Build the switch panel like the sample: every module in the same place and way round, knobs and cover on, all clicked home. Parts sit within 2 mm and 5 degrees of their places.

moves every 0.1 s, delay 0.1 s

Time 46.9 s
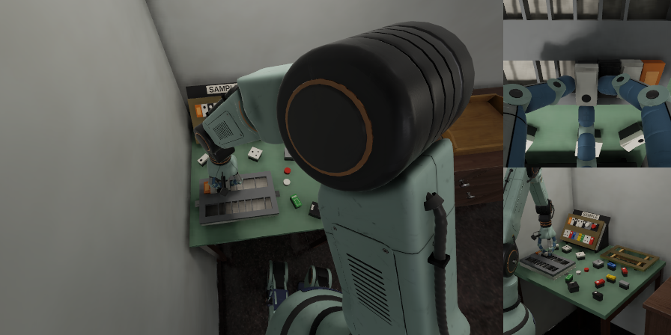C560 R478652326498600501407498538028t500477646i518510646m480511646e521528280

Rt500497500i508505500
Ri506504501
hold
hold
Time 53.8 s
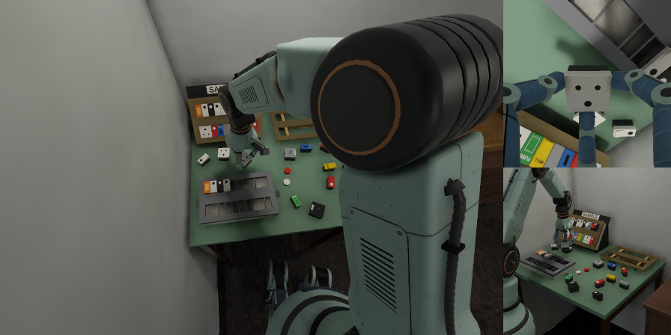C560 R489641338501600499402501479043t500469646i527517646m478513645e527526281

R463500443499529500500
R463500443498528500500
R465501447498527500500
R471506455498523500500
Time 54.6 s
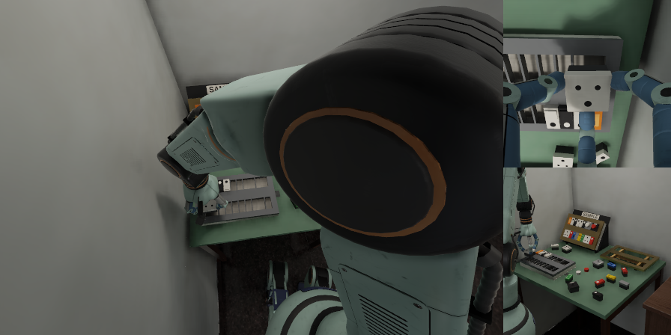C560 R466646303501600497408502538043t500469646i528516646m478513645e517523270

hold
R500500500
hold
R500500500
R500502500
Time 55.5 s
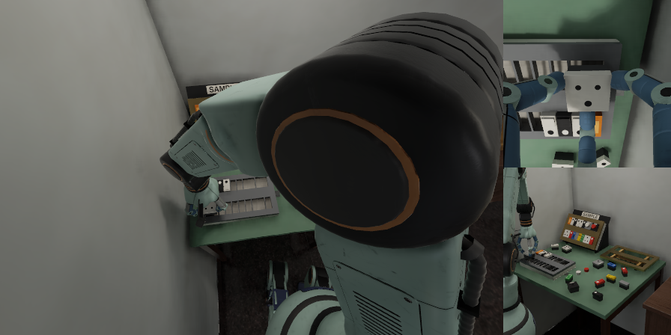C560 R466648303500600497408501539043t500469646i528516646m478513645e517523271

R500505499
R500506500
R500506500
R500506500
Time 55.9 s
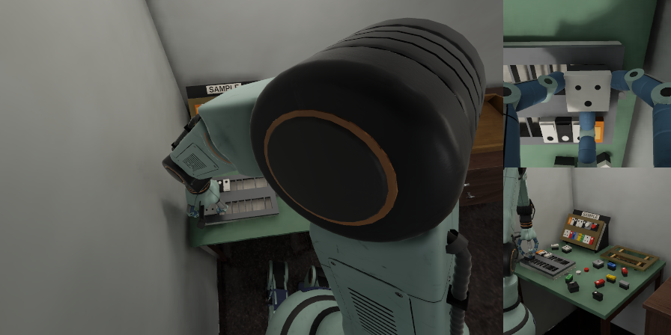C560 R467651303500600496408501539043t500469646i528516646m478513645e515525272

R500505500
R500506500
R500506500
R500504499
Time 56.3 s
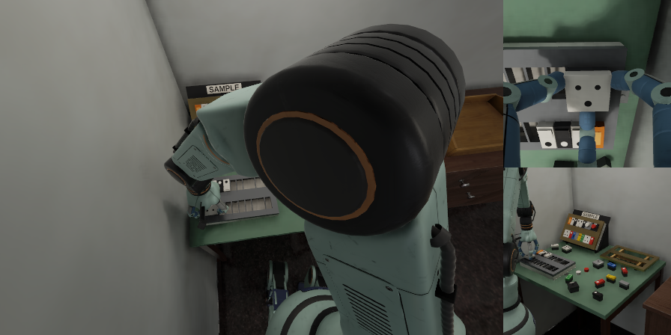C560 R466653303500600496408501539043t500469646i528516646m478513645e514526273

hold
R500500500
hold
Rt500513496i484487493m514492494
Rt500506499i493494498m506496498
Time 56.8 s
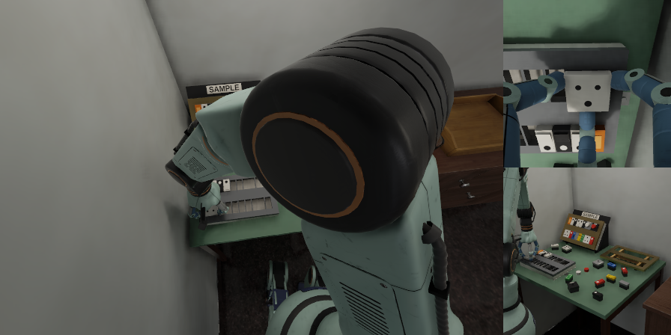C560 R466654303500600497408501539043t500469646i528516646m478513645e514526273

Rt500499500i501500500m499500500
Rt500498500i502501500m498502500
Rt500496500i503502500m497503500
Rt500493500i506503500m490506501
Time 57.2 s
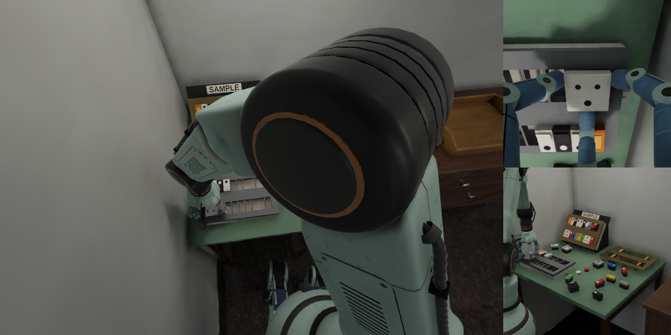C560 R466654303500600497408501539048t500467647i530517647m476514646e514526273

hold
Rt500497500i502501500
hold
R500497500
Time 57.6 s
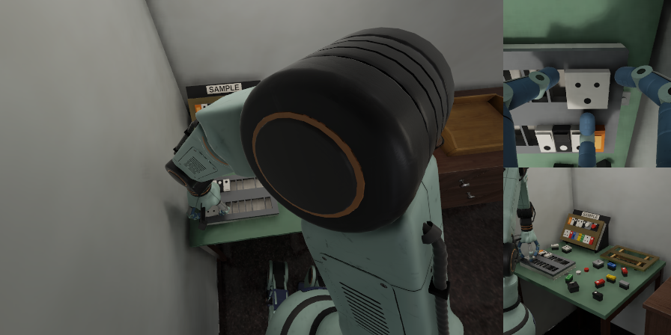C560 R466654303500600497408501539062t500460647i534520647m468519647e514526273

R500493500
R500490498
R500489496
R501492489501500500500
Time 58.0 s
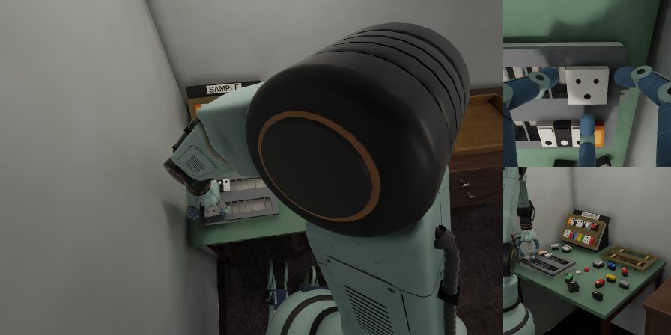C560 R466651302500600497408501539062t500461647i534520647m467519647e516524272

R503497481502500500500
R503500478502499500500
R502502481502499500500
R502506488
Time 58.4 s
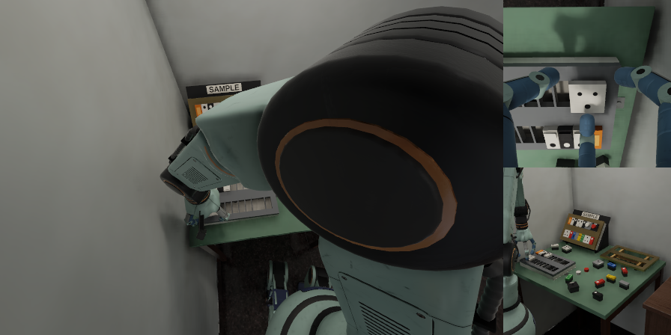C560 R467649295500600499408500538062t500461647i534519647m467519647e517521267

R500509495
R500510499
R500510500
R501513499
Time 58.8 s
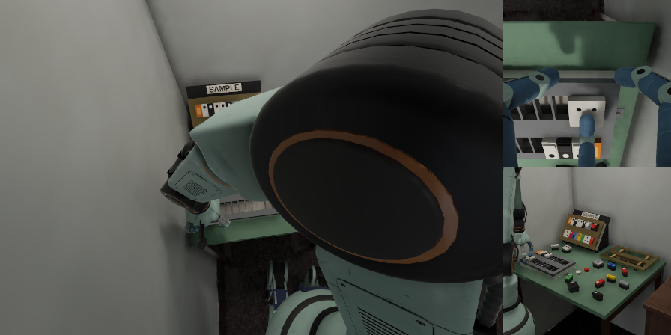C560 R467652293500600501408499538061t500461647i534519647m467519645e515522268

R501516499
R501516499m498502503
Rm497503505
Rm496503506
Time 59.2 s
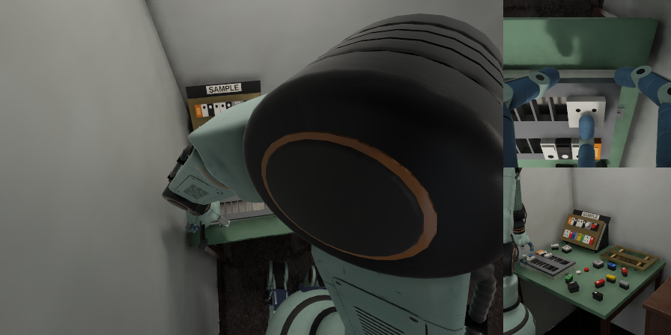C560 R467654294499600503408498538060t500461647i534519647m468517642e514522268

Rm496504507
Rt500503500i498499500
R502506497t500505500i496498500m506498505
R502497497t500505500i496498500m506497504
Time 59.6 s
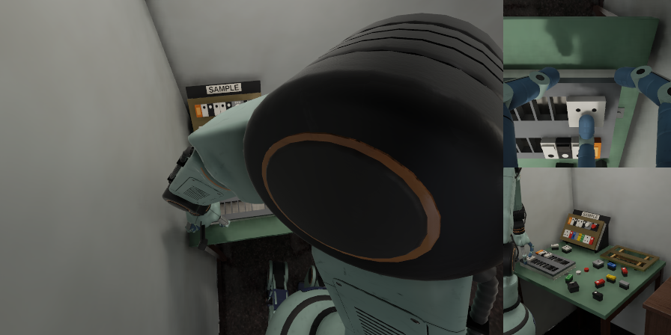C560 R467653294499600504408497538060t500461647i534519647m468518643e514522268

R503491500t500505500i496498500
R506487504497499499500t500505500i496497500m504497500
R517486512498496500500t500504500i496497500m502499500
R529489521499493500500t500503499i497498499m504498499
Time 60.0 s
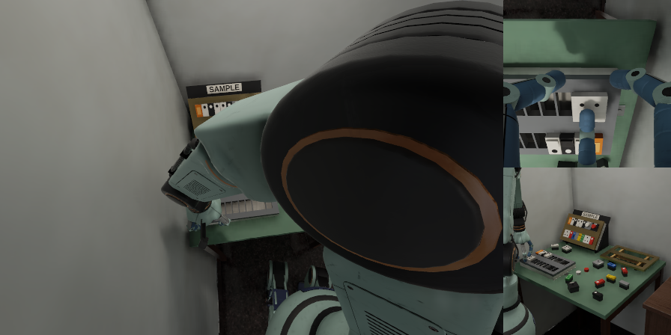C560 R469649294500600501407500538048t500468647i529517647m474515647e518520267

R540493529499491500500t500501500i499500500m501500500
R547497534500490500500i499500500
R551500537500489499500
R552500537500488499500m499500500
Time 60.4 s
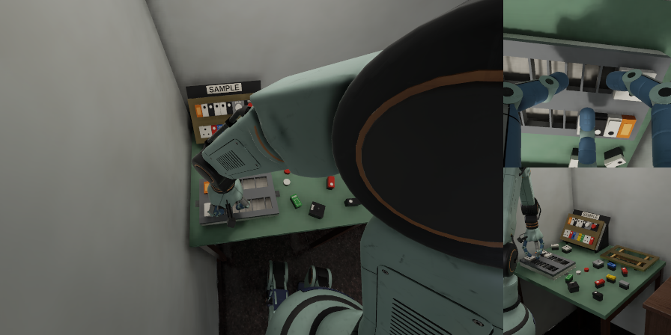C560 R485646305499600500403499526043t500470646i526515646m475515646e528518268

R551500538500488500500
R552500538501488500500
R552500537501488499500
R551500537501488499500
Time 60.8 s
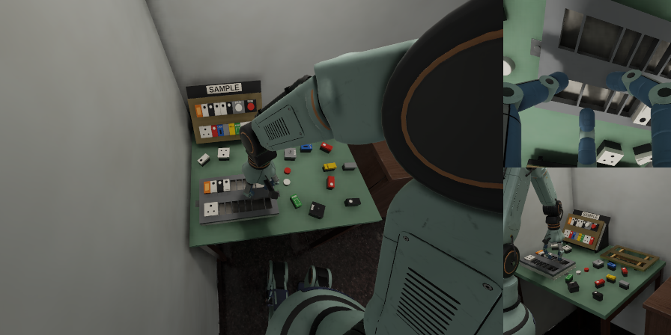C560 R507646321499600499400499508043t500470647i526515646m474515647e537518273

R551501538500488499500
R552501538500488499500
R552501538501488499500
R552500538501488499500
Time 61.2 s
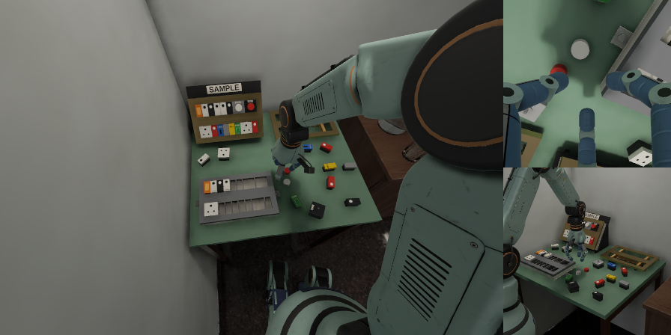C560 R530646337499600499400499491043t500470647i526515646m474515647e545521280

R551500537501488499500
R551501537501488499500
R551501537501489500500
R550501537500489500500
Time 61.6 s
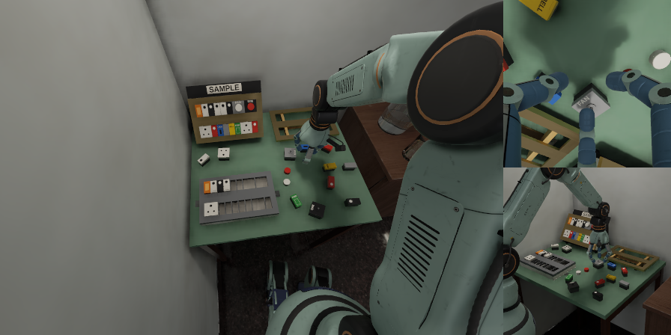C560 R555646355500600500404500471043t500470647i526515646m474515647e555530290

R545505533500490499500
R536512526501492499500
R522514516501494499500
R510513507
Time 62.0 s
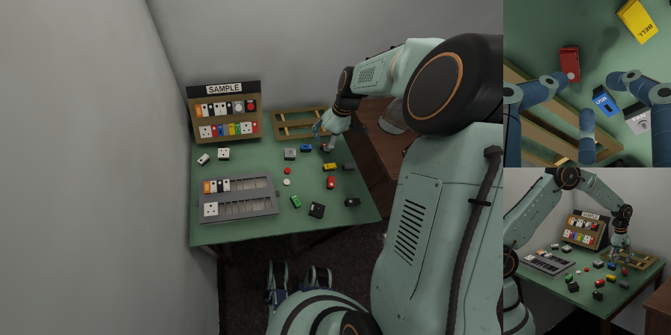C560 R571649367500600499409499459043t500470647i526515646m474515647e561538296

R503508502
hold
hold
R499506501t500502500i498499500m502499500
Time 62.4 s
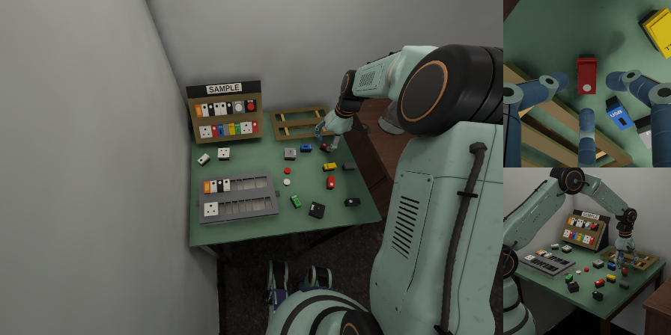C560 R574652369500600500410500457043t500470647i526515646m474515647e563541299

R499512501500499500500t500505500i496498500m504498500
R499514501t500505500i496498500m504498500
R500512500t500505500i496498500m504498500
R500507499t500505500i496498500m504498500
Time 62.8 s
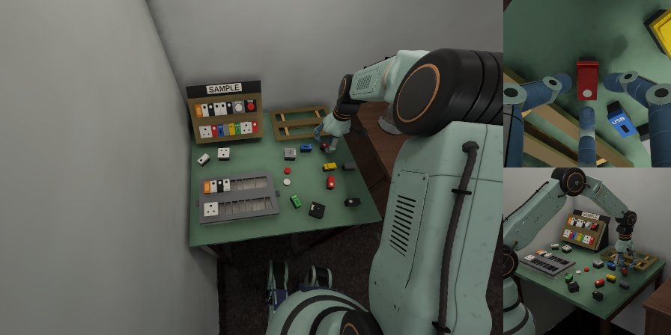C560 R574657369500600500410500456035t500475647i522513646m478513647e563543301

Rt500505500i496498500m504498500
Rt500505500i496498500m504498500
Rt500505500i496497500m504497500
Rt500501500i499499500m500499500
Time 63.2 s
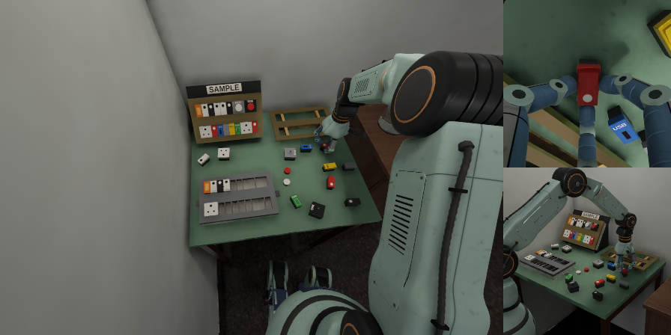C560 R574658369500600500410500456026t500480647i519511647m481511647e563544301

Rt500504498i495496497m506497497
R500499500t500509495i489493494m512493494
R500491501t500513493i484491491m516491491
R499481500t500513494
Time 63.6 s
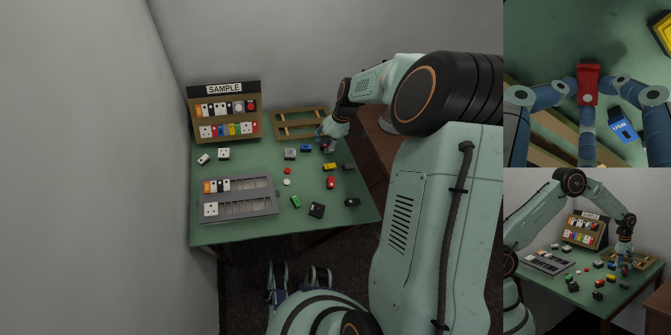C560 R574656369500600500410500456022t500482646i517510646m484510646e563543300

R495471497500502500500i485491492m515491492
R488466492500503500500i485490492
R475471484500506500500
R463480477500509500500t500513494i484490491m515491492
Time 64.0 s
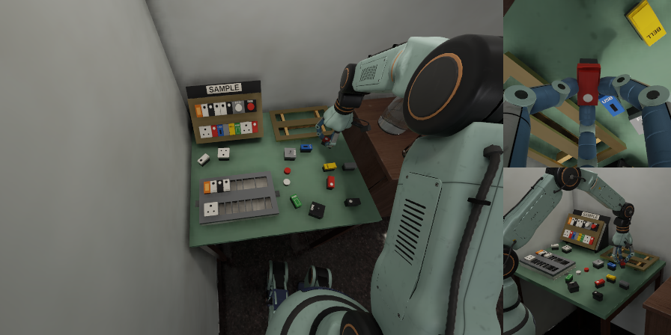C560 R570645367500600500409500460021t500482646i517510646m484510646e561537296

R454489471499511500500
R450497468499512500500
R448500467499513500500
R447500466499513500500
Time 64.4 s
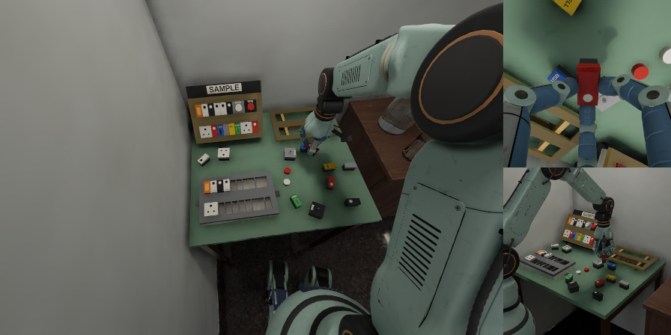C560 R547641352501600500402501478021t500482646i517510646m484510646e551525285

R446500466499513500500
R447500466499513500500
R447500466499513500500
R448500466499513500500
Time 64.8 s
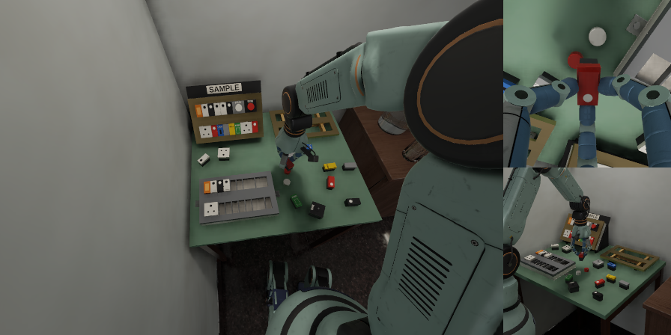C560 R527641339501600499400501495021t500482646i517510646m484510646e545521279

R447500467499513500500
R447500467499513501500
R448500467499513501500
R447500466499513501500
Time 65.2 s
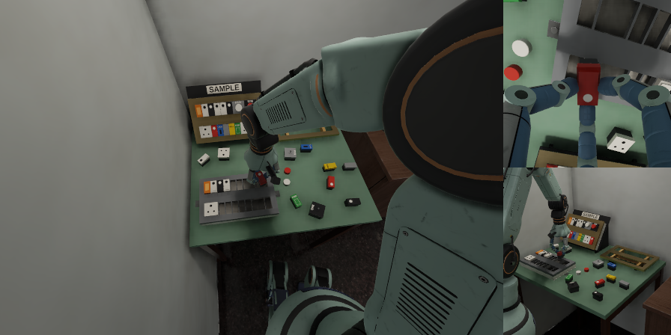C560 R501641323501600498401502517021t500482646i517510646m484510646e535518273

R447500467499513500500
R450501469499512500500
R457505473499510501500
R467509479499508501500
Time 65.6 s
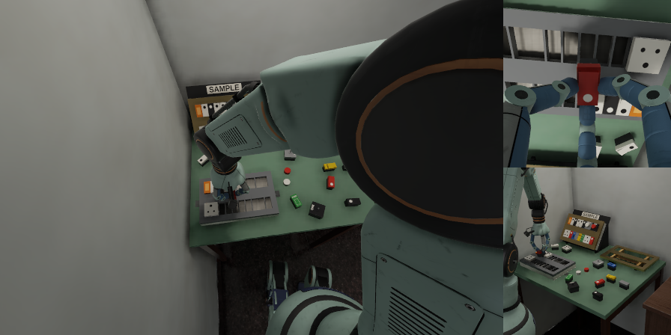C560 R482642311502600498405502532021t500482646i517510646m484510646e528519270

R480511488499505501500
R491510495
R497505499500501501500
hold
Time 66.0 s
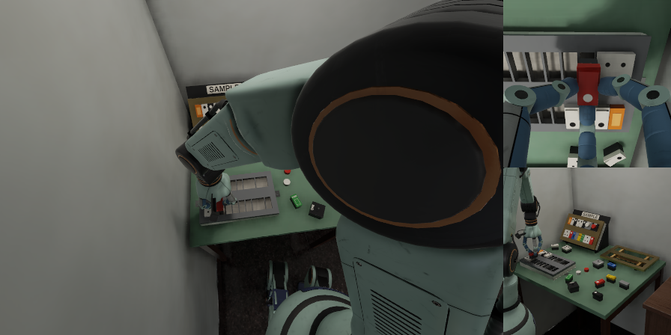C560 R474646306501600497408502538021t500482646i517510646m484510646e522521271

hold
R501500500499500500500
R501502500498499500500
R500505501496499500500i485489491
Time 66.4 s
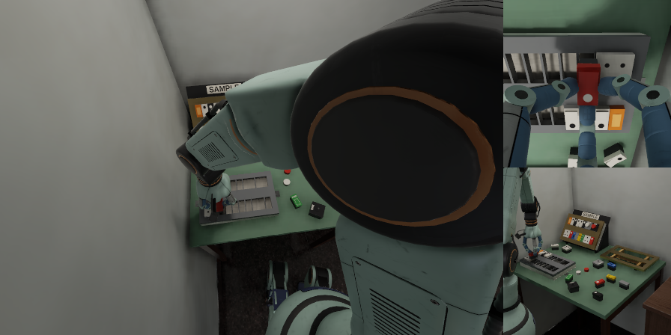C560 R474646306500600496408502538021t500482646i517510646m484510646e522521271

R500506501496499500500
R501505501496499500500
R501505501496499500500
R501506501497500500500
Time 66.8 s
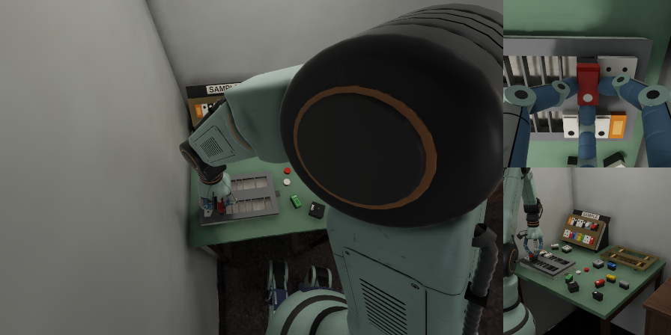C560 R475648306500599490407504537021t500482646i517510646m484509646e521523273

R500506501
R500505501
R500503501501500500500
R500502500504500500500
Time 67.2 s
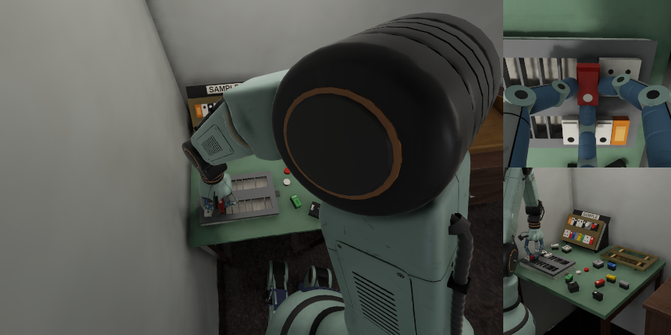C560 R475651306500599489407505537021t500482646i517510646m484509646e519525275

R501503497509500501500
R501503495511500501500
R500502497507500501500
R500501499
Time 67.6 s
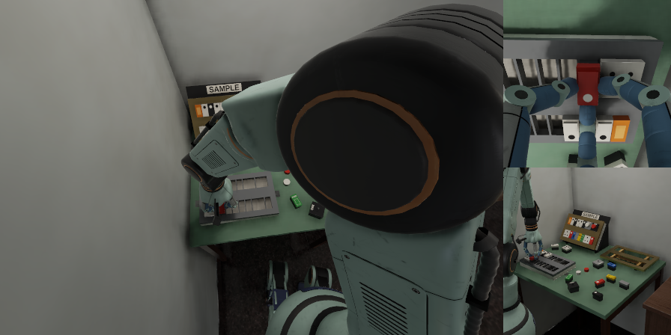C560 R475652306499600500407499537021t500482646i517510645m484509646e520523273

hold
hold
Rt500509496i489493495m510493495
Rt500503499i497498499m503498499
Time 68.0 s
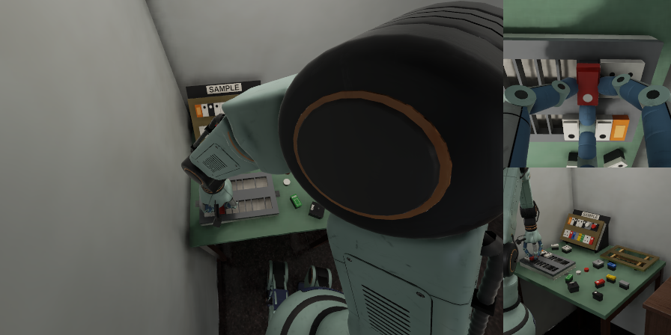C560 R475652306499600501407499537021t500482646i517510645m484509646e520522272

Rt500499500i501501500m499501500
Rt500497500i503501500m497502500
Rt500494500i504502500m496502500
Rt500492500i506503500m494503500
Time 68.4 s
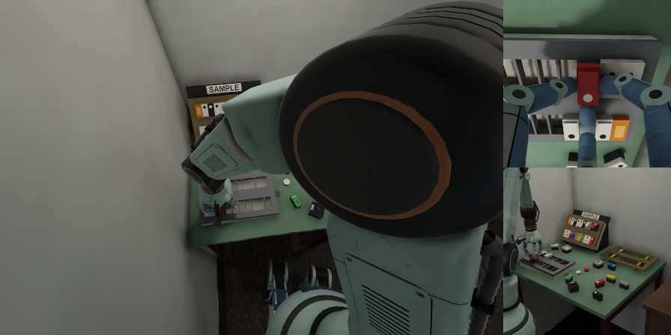C560 R475652306499600501407499537027t500480646i519511646m482511646e520522272

hold
Rt500497500i502501500
Ri500500501m499501501
Rm499500501
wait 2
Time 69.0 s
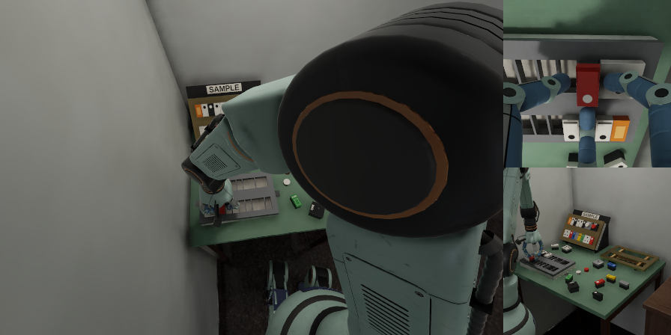C560 R475652306499600501407499537039t500473646i523514647m476514647e520523272

R500490500t500504500i495497500m505497500
R500481499499498500500
R502484498497486500500t500504501i495497500m505497500
R504493497495473500500t500504501i495497500m505497500
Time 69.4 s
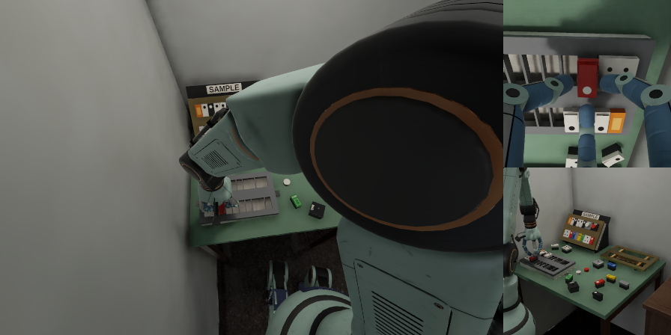C560 R475646305499600499404499529029t500476647i519511647m481511647e522520270

R504499497495467500500t500505500
R504503497495468500500t500503498i496498498m504498498
R503506498496480500500t500508497i490494496m510495496
R501508499t500501500i500499500m501500500
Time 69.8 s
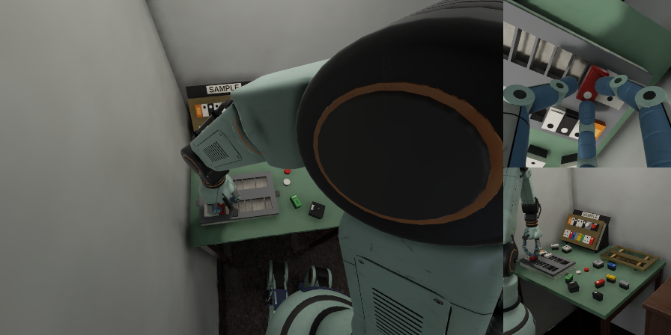C560 R477647304501600492401500489020t500481646i515509646m485509646e523521271

R500509500t500500501i502501501m498501501
R500510500
R500512500i504502502
R500513500i504502502m495502503
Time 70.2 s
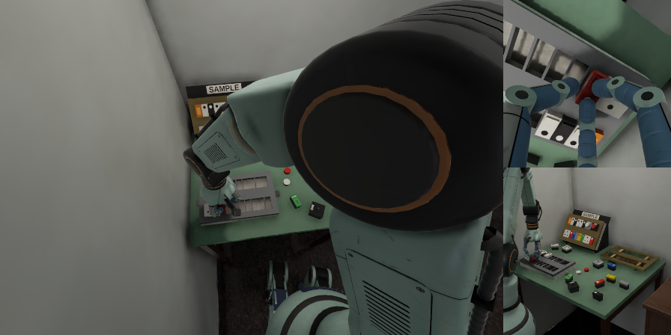C560 R477651304501600492401500487015t500482646i513507645m488507644e520523273

R500513500i504503502m494503503
R501516499i504504503m493504504
R501512499m493504504
Ri505504504m491505505
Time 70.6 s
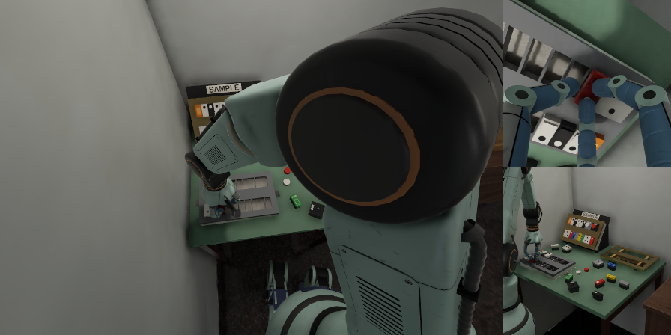C560 R476652304500600492401499487015t500482646i513507644m488507644e520524274

Ri506505505
Rm490506506
R501510499t500493500i513509505m482510505
R501503499t500488500i520513505m476513505
R501495500t500490500i522514505m473515505
R503490502500503499500i522513504m475513504
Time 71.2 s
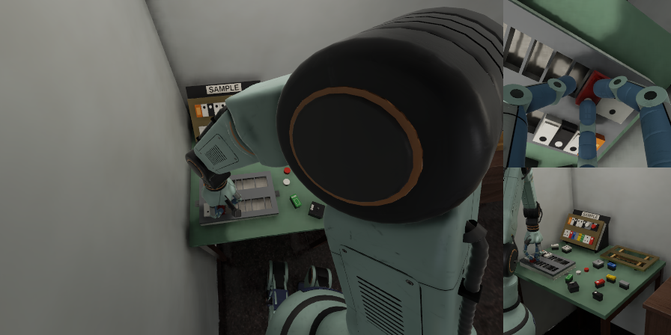C560 R477652304500600492401499487026t500476646i516510645m483510645e520524274

R508488506501507500500i506503500m489506501
R519489515501515500500i495496498m507496498
R531492524501524500500i491494498m512493498
R541496532501532499500m511494498
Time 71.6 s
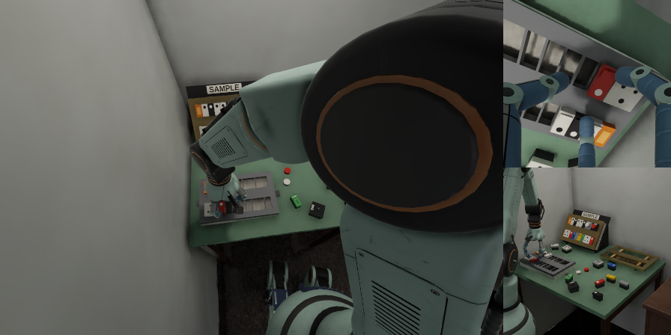C560 R481647307500600493400500499057t500471646i533520648m463521649e525521273

R547498537501537499500m506497499
R549500539501539499500
R549500539502539499500
R549500539502539498500
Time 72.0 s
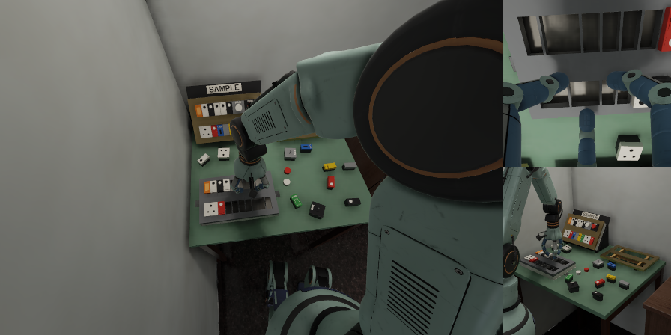C560 R503646324496600495417500555044t500471646i526515647m474515647e537521277

R549500539501539498500
R549501539501539498500
R549501539501539497500
R548501539501538497500
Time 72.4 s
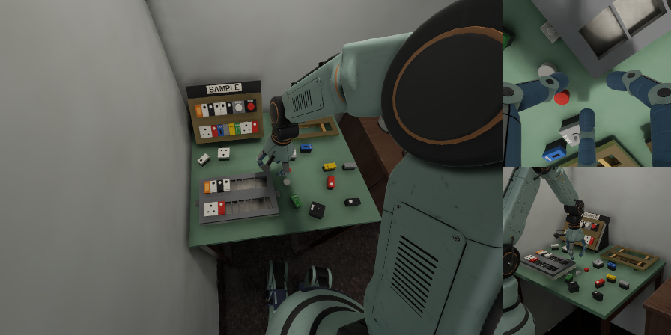C560 R525646341496600498462500592044t500471646i526515647m474515647e544524283

R548500539501538498500
R548501539500538498500
R546502537500537498500
R539507531500531498500
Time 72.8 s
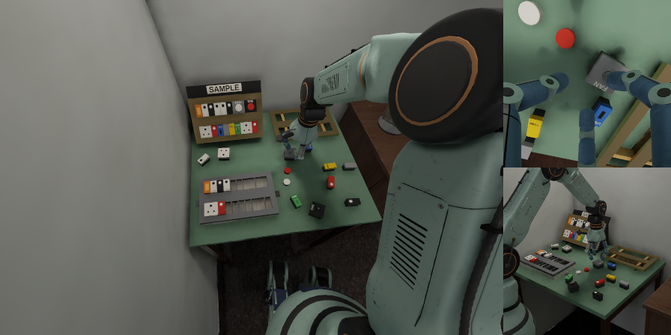C560 R543647356498600499512501599044t500471646i526515647m474515647e550530290

R531512524500524498500
R518514514501515498500
R508512507501507499500
R502506502
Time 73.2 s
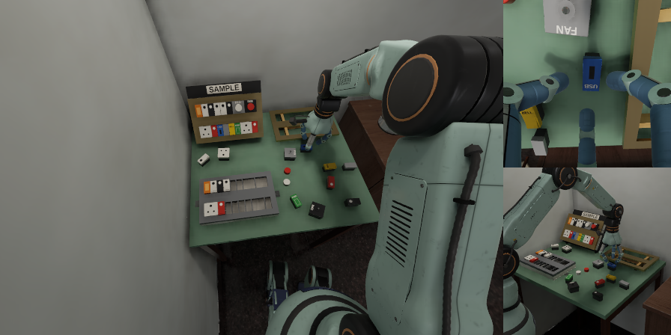C560 R557651367500600499548501588044t500471646i526515647m474515647e555538297

hold
hold
R498505500t500504500i495497500m505497500
R497511501500501500500
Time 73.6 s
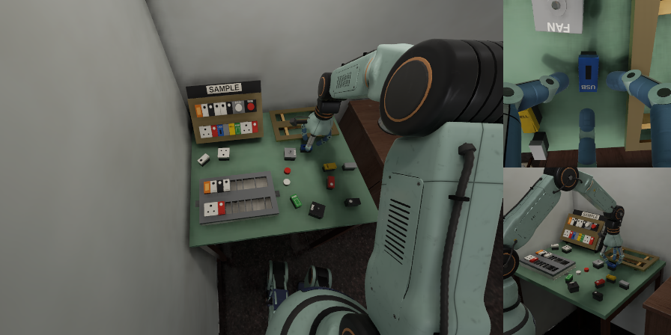C560 R557653367500600500549500587043t500471646i526515647m474515647e555539298

R497514501t500504500i495497500
R499512500t500504500i495497500m505497500
R500507499t500504500i495497500m505497500
Rt500504500i495497500m505497500
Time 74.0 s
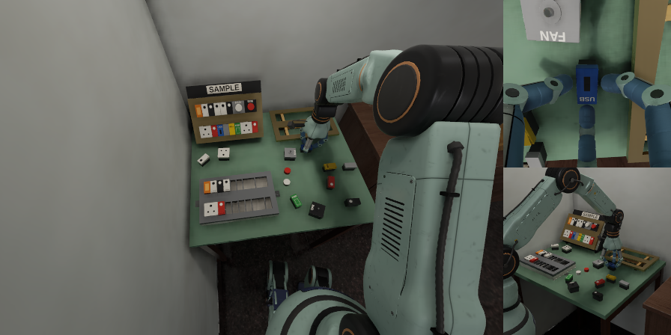C560 R556658367500600499549501587030t500476646i520512647m480511647e555541300

Rt500504500i495497499m505497499
Rt500505500i497498499m502499499
Rt500503499i495497498m505497498
Rt500508496i488493494m512493494
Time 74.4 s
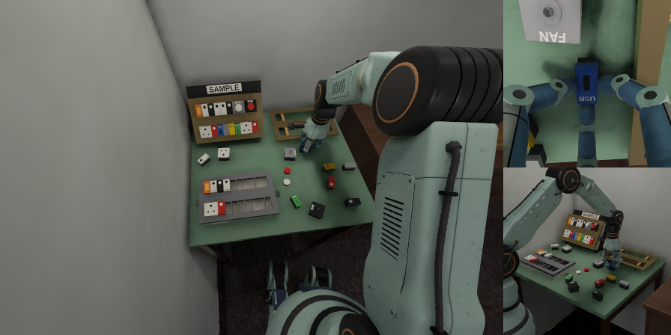C560 R556658367500600500549500587024t500480647i517510647m483510647e555541300

R500499501t500512493i482489489m518490490
R500491501t500513493i482489489
R499481499
R495471495500497500500
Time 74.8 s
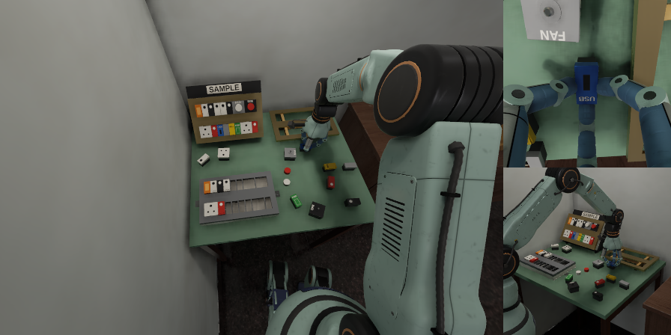C560 R556654367500600500549500587020t500481645i515509646m485508646e555539298

R488466491500492500500
R476471481500484500500t500512495
R463480470500476501500
R453490463499471501500
